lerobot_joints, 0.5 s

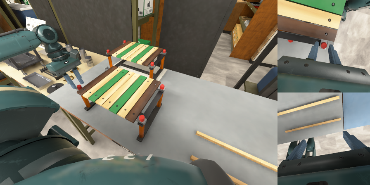R joints -10 99 27 121 -73 100 -145, 329 -378 260, 0 0 -100, 0 -100 0, 110. L joints 83 102 -80 106 106 -91 -86, 306 484 177, 0 -24 -97, -100 1 0, 30. Torso joints 382. Base. Head 30 45. Camera 100 40 513, 62 35 -70, 49 -87 0
{"right_j1.pos": -10.1, "right_j2.pos": 99.3, "right_j3.pos": 27.3, "right_j4.pos": 121.0, "right_j5.pos": -73.2, "right_j6.pos": 99.6, "right_j7.pos": -144.5, "right_grip.pos": 100, "left_j1.pos": 82.9, "left_j2.pos": 102.0, "left_j3.pos": -80.4, "left_j4.pos": 106.0, "left_j5.pos": 106.3, "left_j6.pos": -91.0, "left_j7.pos": -85.9, "left_grip.pos": 27, "t1.pos": 382.4, "forward.pos": 0.0, "left.pos": 0.0, "turn_left.pos": 0.0, "pan.pos": 29.6, "tilt.pos": 44.7}

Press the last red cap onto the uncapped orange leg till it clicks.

{"right_j1.pos": -10.1, "right_j2.pos": 99.3, "right_j3.pos": 27.3, "right_j4.pos": 121.0, "right_j5.pos": -73.2, "right_j6.pos": 99.5, "right_j7.pos": -144.5, "right_grip.pos": 100, "left_j1.pos": 81.5, "left_j2.pos": 88.8, "left_j3.pos": -77.3, "left_j4.pos": 84.3, "left_j5.pos": 103.7, "left_j6.pos": -94.3, "left_j7.pos": -90.6, "left_grip.pos": 32, "t1.pos": 382.3, "forward.pos": 0.0, "left.pos": -0.3, "turn_left.pos": 0.0, "pan.pos": 29.6, "tilt.pos": 44.7}
